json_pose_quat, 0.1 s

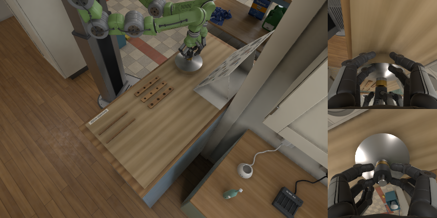R 535 24 972, 0 0 -100, -64 -77 0, 32, tips 19 -24 131, 18 24 131, -18 24 131, -18 -24 130. L 536 119 930, 0 -43 -90, 100 0 0, 30, tips 18 23 146, 18 -23 147, -18 -23 146, -18 23 146. Base. Camera 726 -829 1835, -18 46 -87, 92 40 2
{"right": {"position": [0.535, 0.024, 0.972], "rotation": [0.002, 0.940, -0.340, -0.002], "gripper": 0.032, "thumb": [0.019, -0.024, 0.131], "index": [0.018, 0.024, 0.131], "middle": [-0.018, 0.024, 0.131], "ring": [-0.018, -0.024, 0.130]}, "left": {"position": [0.536, 0.119, 0.930], "rotation": [0.156, 0.690, 0.688, -0.159], "gripper": 0.030, "thumb": [0.018, 0.023, 0.146], "index": [0.018, -0.023, 0.147], "middle": [-0.018, -0.023, 0.146], "ring": [-0.018, 0.023, 0.146]}, "base": [0.000, 0.000, 0.000]}

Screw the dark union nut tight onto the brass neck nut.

{"right": {"rotation": [0.002, 0.995, -0.096, -0.001]}, "left": {"position": [0.535, 0.119, 0.926], "rotation": [0.153, 0.691, 0.689, -0.156], "gripper": 0.031, "middle": [-0.018, -0.024, 0.148], "ring": [-0.018, 0.022, 0.146]}}
